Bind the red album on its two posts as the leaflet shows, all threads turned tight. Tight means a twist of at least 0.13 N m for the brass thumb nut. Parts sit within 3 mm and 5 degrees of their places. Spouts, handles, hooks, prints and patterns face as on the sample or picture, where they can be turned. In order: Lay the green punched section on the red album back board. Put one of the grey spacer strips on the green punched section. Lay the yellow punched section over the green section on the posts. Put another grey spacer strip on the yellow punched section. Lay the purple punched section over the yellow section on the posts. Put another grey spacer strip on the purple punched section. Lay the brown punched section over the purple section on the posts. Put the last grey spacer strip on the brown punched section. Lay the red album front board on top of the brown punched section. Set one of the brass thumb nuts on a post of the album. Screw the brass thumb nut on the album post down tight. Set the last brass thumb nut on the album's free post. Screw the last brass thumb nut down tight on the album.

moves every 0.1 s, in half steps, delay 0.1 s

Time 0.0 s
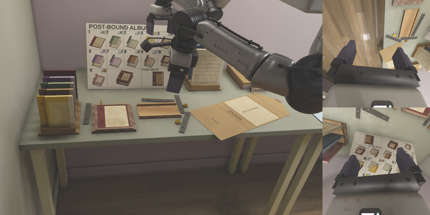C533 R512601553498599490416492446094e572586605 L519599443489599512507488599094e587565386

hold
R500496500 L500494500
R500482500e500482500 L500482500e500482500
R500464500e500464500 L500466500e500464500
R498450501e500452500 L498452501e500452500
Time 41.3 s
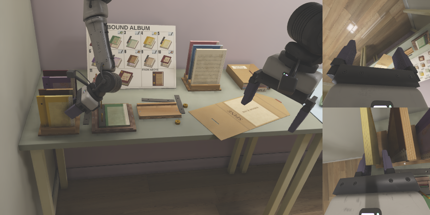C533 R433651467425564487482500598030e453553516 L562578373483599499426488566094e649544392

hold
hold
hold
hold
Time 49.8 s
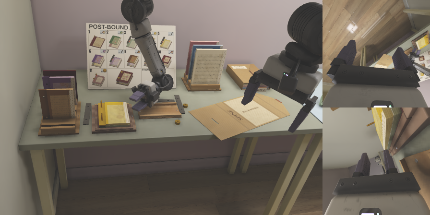C533 R491654496438518424523597504036e485572541 L562578373483599499426488566094e649544392

R530480524527496504500
R527496530535496506500
R523506528536496508500
R519512528538496506500
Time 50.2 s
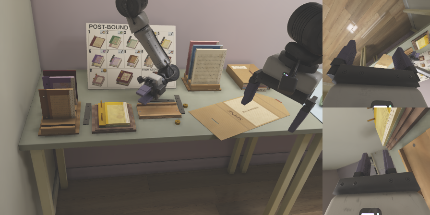C533 R496651500439530427520595523033e481569544 L562578373483599499426488566094e649544392

R520514530538496506500
R520512530538496506500
R521510529538496506500
R519510528539496508500
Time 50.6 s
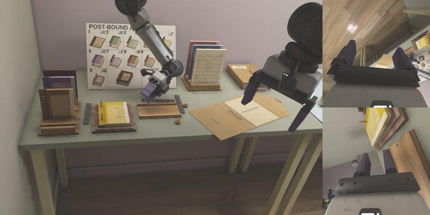C533 R501654507439548437514585551033e480567548 L562578373483599499426488566094e649544392

R518512531539496508500
R518512531536496508500
R519510533538498506500
R520510530538498506500e505502497
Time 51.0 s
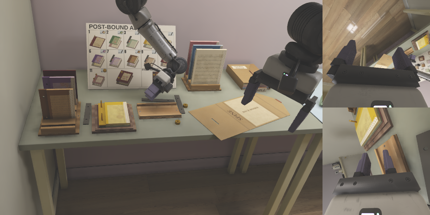C533 R504656514437560450508569572033e481567549 L562578373483599499426488566094e649544392

R520510530538496506500
R519510528536496508500
R519508533538496506500
R520508530538498506500
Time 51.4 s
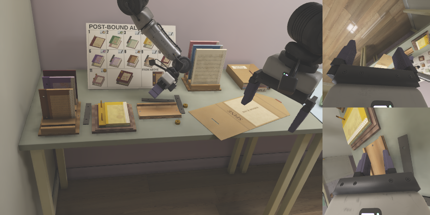C533 R508658520435568465503547588033e483568549 L562578373483599499426488566094e649544392

R518508531538498506500
R520508530538496506500
R519508533538496506500
R518508531536496508500
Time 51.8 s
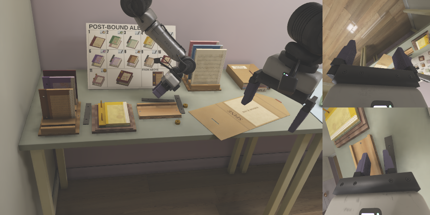C533 R512660526433572483499522597033e487570549 L562578373483599499426488566094e649544392

R517506530534498509500
R514506525528498506500
R511504517521498503500
hold
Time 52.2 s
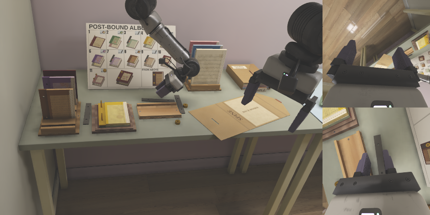C533 R515661531430571495496504600033e490571548 L562578373483599499426488566094e649544392

hold
R500500500
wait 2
R497514499
R494526499
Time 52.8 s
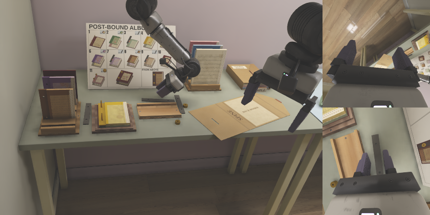C533 R515661532430571497496501600033e491572548 L562578373483599499426488566094e649544392

R494530499
R496524501
R498518501
R500514500
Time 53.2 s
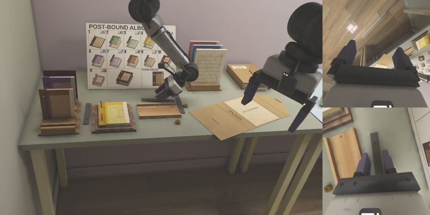C533 R514667532430571497496501600033e494573546 L562578373483599499426488566094e649544392

hold
hold
R500500500
R500502500501500502484
hold
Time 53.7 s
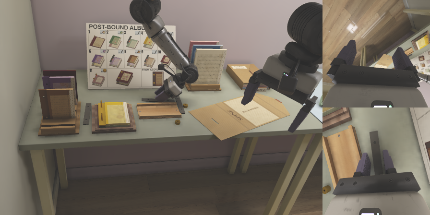C533 R514668532430571497496501600033e495574546 L562578373483599499426488566094e649544392

hold
hold
hold
hold
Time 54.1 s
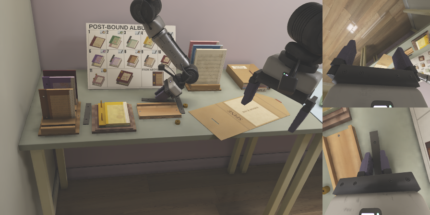C533 R514669532429570497496500600021e495574546 L562578373483599499426488566094e649544392

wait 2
R500478500500500500506
R499454498e465486509
R494434499500498500500
R488426493500492500500
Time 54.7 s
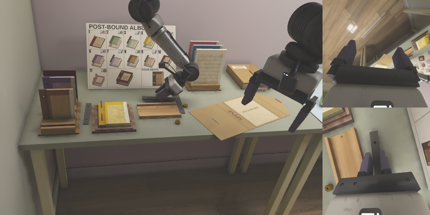C533 R514663532429571497496500600020e489572547 L562578373483599499426488566094e649544392

R476442482500480500500
R461468470500468500500
R453488461500462500500
R452494462500462500500
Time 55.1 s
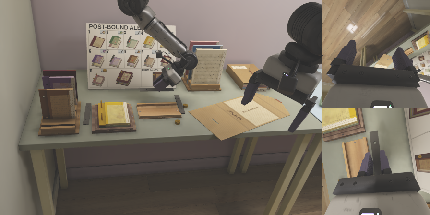C533 R510653528431571488483500599020e481568548 L562578373483599499426488566094e649544392

R453496464498462501500
R455496465498462501500
R455496465500460500500
R455496465500460500500e452474478
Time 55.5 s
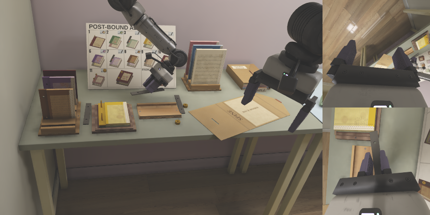C533 R499652520437571468454500589020e469562544 L562578373483599499426488566094e649544392

R454496463500462500500
R455496465500462500500
R456496466500462500500
R456496466500462500500
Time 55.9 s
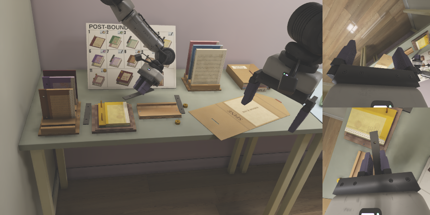C533 R490651513448571452432500573020e460556541 L562578373483599499426488566094e649544392

R457496464500462500500
R457496464500462500500
R456496466499462498500
R456496466499462498500
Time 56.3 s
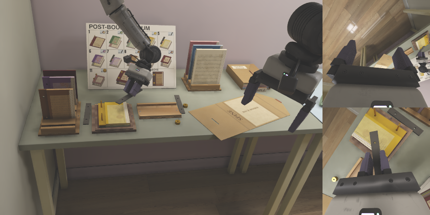C533 R482650505463570439415500552020e452549538 L562578373483599499426488566094e649544392

R456494466500462500500e468466480
R458494465500460500500e470468479
R458496465500460500500e472470483
R459496470500462500500e476472485
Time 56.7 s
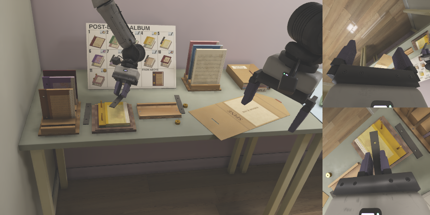C533 R474649499479570432405500530020e448544535 L562578373483599499426488566094e649544392

R459496470500462500500
R458496468500462500500
R459498470500462500500
R464502474500466500500e491488489
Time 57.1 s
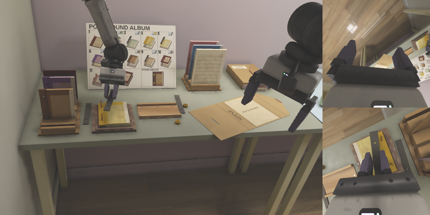C533 R464649492501570429400500499020e442537531 L562578373483599499426488566094e649544392

R472512480500474500500e498502489
R482520488500484500500
R493516493
hold
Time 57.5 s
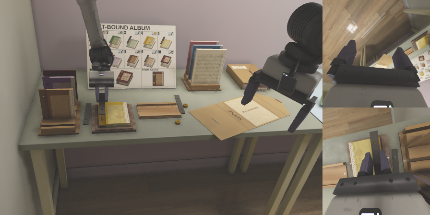C533 R459651488512570430401500483020e442538529 L562578373483599499426488566094e649545392

hold
hold
hold
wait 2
R498506501
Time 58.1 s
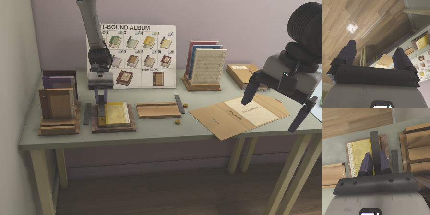C533 R459652488512570430401500483020e442538528 L562578373483599499426488566094e649544392

R498512501
R501516502
R503514501
R500512500
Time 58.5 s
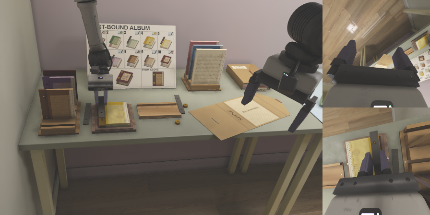C533 R459654488512570430401500483020e444541527 L562578373483599499426488566094e649544392

R499510498
R500506500
hold
R500502500
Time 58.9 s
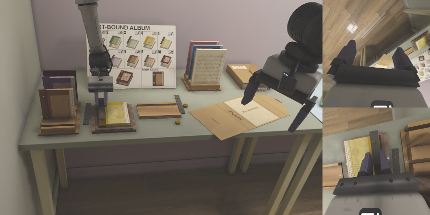C533 R459656488512570430401500483020e445542527 L562578373483599499426488566094e649544392

hold
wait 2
R500508500
R500518500503498501500
R502522499
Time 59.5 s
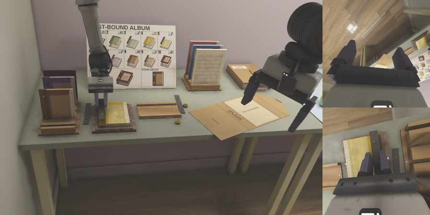C533 R459657488513571430402500482020e446544526 L562578373483599499426488566094e649544392

R500520500503500501510
R500512500503502501509
R500506500
hold
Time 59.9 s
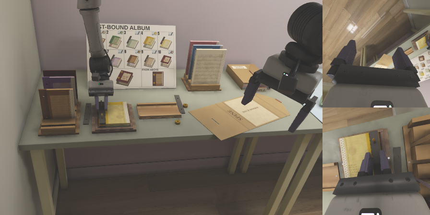C533 R459660488512572431401500483020e447546525 L562578373483599499426488566094e649544392

hold
hold
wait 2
R498482501500502500500
R497468502500506500500
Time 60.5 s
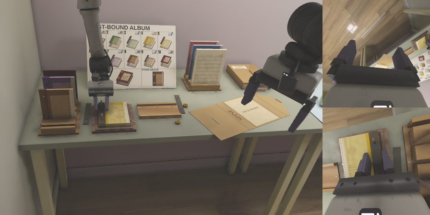C533 R459660488512572431401500483029e446545525 L562578373483599499426488566094e649544392

R489468505498518501500
R486480507497528502500
R485488510497534502500
R482488509497536502500
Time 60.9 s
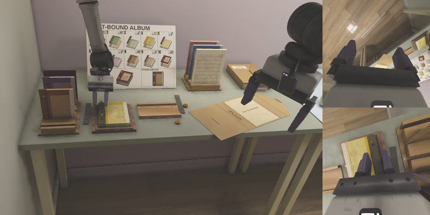C533 R457654489501571430400499497029e445541531 L562578373483599499426488566094e649544392

R481488508497538502500
R480488510497540502500
R479488511497538502500
R480490513495538503500e503500508
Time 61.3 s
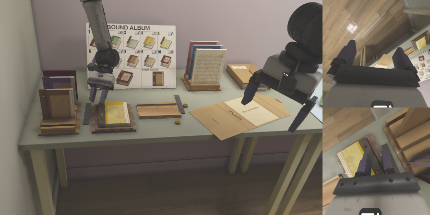C533 R453652491484570430402498521029e445541535 L562578373483599499426488566094e649544392

R480488510495538503500
R483488511497538502500
R482488512497538502500
R482488512497538502500
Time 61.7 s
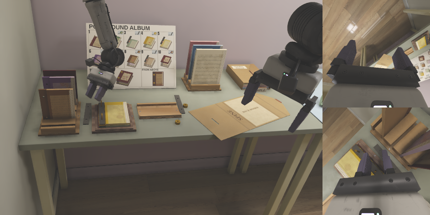C533 R449650493462567436413497549029e446541537 L562578373483599499426488566094e649544392

R482488512497538502500
R480488513497538502500
R480488513496540505500
R483488514498540504500
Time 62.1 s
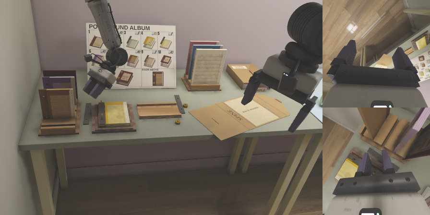C533 R445647496447565446427498568029e446541538 L562578373483599499426488566094e649544392

R484490513497538502500
R483488514497538502500
R484488515497538502500
R485488514497538502500
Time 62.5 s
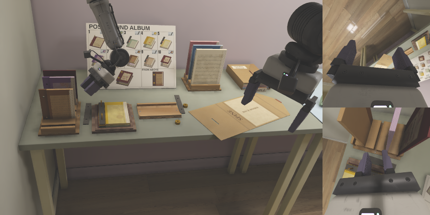C533 R441645499431563464452498588029e447542539 L562578373483599499426488566094e649544392

R484488513495538503500e500502493
R484490513497536502500
R487492509497528502500
R491494508498520501500
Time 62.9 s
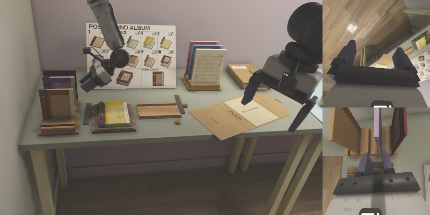C533 R439643501424561479473500596029e447542538 L562578373483599499426488566094e649544392

hold
R498498501500504500500
R500500500
hold
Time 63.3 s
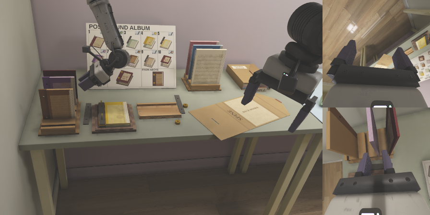C533 R437642503422561486483500598029e447542539 L562578373483599499426488566094e649544392

hold
R486510497
R472522494
R461528492
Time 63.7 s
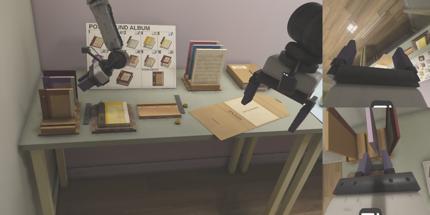C533 R435644502422560486483500598029e448543538 L562578373483599499426488566094e649544392

R461530492
R462528494
R470524494500500500478
R479516497
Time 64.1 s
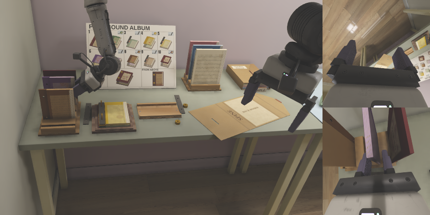C533 R427650500422560486482500598029e449546535 L562578373483599499426488566094e649544392

hold
R497502499
hold
hold
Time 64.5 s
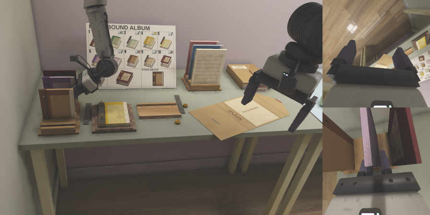C533 R426651500422560486483500598012e450547534 L562578373483599499426488566094e649544392

hold
hold
hold
R508484502500500500497
R517466503500500500504
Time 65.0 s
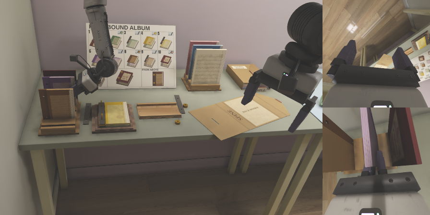C533 R427650500422560486482500598009e449546535 L562578373483599499426488566094e649544392

R528456506
R540454507
R564450511
R582444516
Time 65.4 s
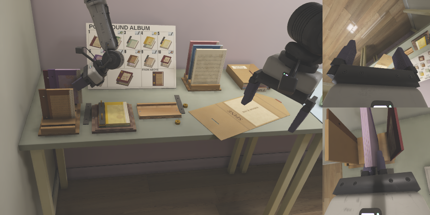C533 R435640502422561486483500598008e446541539 L562578373483599499426488566094e649544392

R593438518
R594440515498500501500e499492513
R585452509487500499500
R569470500475502495500
